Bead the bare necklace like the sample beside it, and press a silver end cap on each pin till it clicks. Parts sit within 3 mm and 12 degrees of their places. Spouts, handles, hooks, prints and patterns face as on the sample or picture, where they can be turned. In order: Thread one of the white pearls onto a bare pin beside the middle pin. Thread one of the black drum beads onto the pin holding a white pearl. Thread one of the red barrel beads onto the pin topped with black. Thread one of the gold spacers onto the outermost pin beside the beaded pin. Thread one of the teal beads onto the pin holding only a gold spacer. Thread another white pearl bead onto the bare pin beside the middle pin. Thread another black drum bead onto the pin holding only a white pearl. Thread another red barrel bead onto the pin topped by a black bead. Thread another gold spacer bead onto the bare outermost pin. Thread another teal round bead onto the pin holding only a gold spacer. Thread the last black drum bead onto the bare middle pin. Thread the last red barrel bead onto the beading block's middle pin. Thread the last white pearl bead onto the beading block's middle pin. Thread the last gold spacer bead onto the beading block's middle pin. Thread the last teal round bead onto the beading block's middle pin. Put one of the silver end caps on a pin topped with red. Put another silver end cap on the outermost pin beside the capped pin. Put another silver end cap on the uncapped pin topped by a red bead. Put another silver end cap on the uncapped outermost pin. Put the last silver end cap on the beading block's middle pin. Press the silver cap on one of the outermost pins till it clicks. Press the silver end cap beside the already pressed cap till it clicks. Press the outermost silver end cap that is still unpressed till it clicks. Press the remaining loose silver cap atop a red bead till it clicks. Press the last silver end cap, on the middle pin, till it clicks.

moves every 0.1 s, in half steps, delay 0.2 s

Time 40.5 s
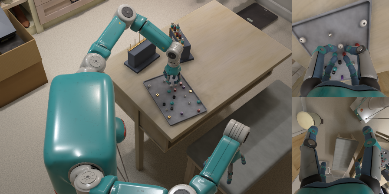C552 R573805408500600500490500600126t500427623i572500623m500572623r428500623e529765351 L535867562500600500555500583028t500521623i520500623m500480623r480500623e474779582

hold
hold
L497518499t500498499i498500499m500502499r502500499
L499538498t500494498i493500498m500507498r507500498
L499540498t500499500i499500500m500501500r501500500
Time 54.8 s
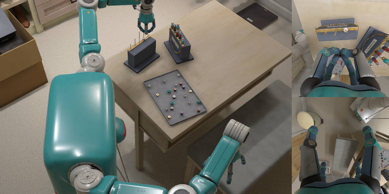C552 R573805408500600500491500600126t500427623i572500623m500572623r428500623e529765351 L500824612500600499502501600011t500510623i511500623m500486623r487500622e434762584

L493514514502492499500
L497506504
L500502500500498500500
hold
hold
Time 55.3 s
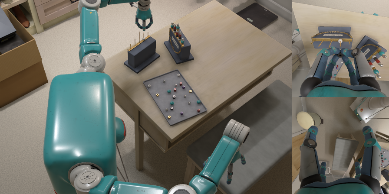C552 R573805408500600500491500600126t500427623i572500623m500572623r428500623e529765351 L497827621500600500496500600011t500510623i511500623m500486623r487500622e435762584

hold
hold
L496514500
L494530501
L495530503
L498520501
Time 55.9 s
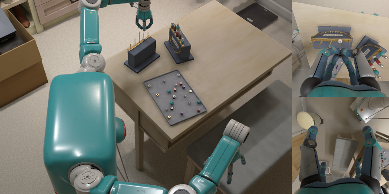C552 R573805408500600500491500600126t500427623i572500623m500572623r428500623e529765351 L497829621500600500496500600011t500510623i511500623m500486623r487500622e436762584

L498512501
L499512498i491500496m500510495
L498518501
L498526501
L500530500
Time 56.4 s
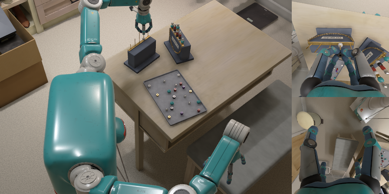C552 R573805408500600500490500600126t500427623i572500623m500572623r428500623e529765351 L496835621500600500496500600011t500510623i511500623m500486623r487500622e436763584

L499530498
L497522499
L497512499
L500504500
hold
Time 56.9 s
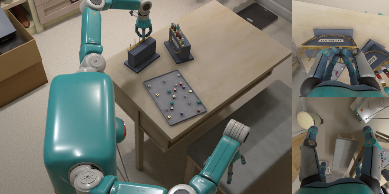C552 R573805408500600500490500600126t500427623i572500623m500572623r428500623e529765351 L496843621500600500496500600011t500510623i511500623m500486623r487500622e438764585

hold
hold
Lt500497498i495500498m500505498r504500498
Lt500501500i499500500m500501500r501500500
Lt500501500i501500500m500498500r499500500
L497496499t500502500i503500500m500497500r497500500
